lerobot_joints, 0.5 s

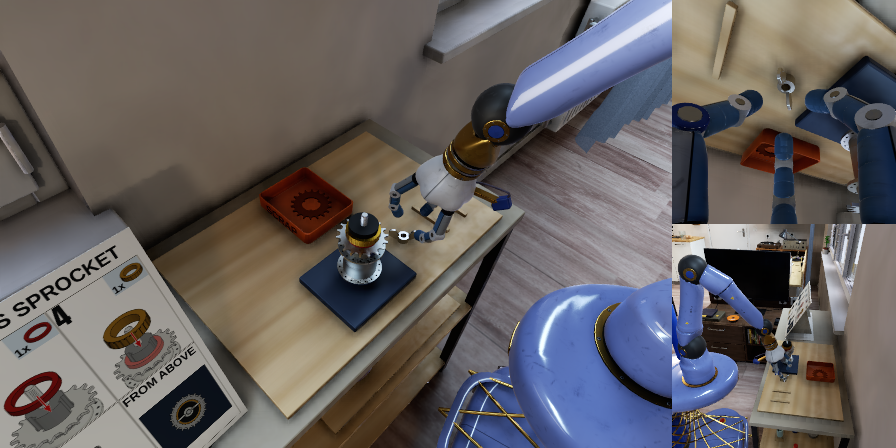R joints 32 9 27 135 -12 19 -68, 444 -37 78, 31 -2 -95, 26 96 6, 42, tips 0 -29 147, 25 14 147, -25 14 147. Torso joints 405. Camera 311 477 635, 32 -58 -75, -86 -51 2
{"j1.pos": 31.5, "j2.pos": 9.2, "j3.pos": 27.4, "j4.pos": 134.9, "j5.pos": -12.3, "j6.pos": 19.2, "j7.pos": -68.4, "grip.pos": 29, "thumb_x.pos": 0.0, "thumb_y.pos": -28.9, "thumb_z.pos": 147.1, "index_x.pos": 25.2, "index_y.pos": 14.1, "index_z.pos": 147.0, "middle_x.pos": -25.1, "middle_y.pos": 14.4, "middle_z.pos": 146.8, "t1.pos": 405.1}

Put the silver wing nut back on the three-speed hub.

{"j1.pos": 28.0, "j2.pos": 20.3, "j3.pos": 26.1, "j4.pos": 121.0, "j5.pos": -14.9, "j6.pos": 37.2, "j7.pos": -53.2, "grip.pos": 30, "thumb_x.pos": 0.0, "thumb_y.pos": -28.9, "thumb_z.pos": 147.1, "index_x.pos": 25.2, "index_y.pos": 14.0, "index_z.pos": 147.1, "middle_x.pos": -25.4, "middle_y.pos": 14.6, "middle_z.pos": 146.8, "t1.pos": 404.5}
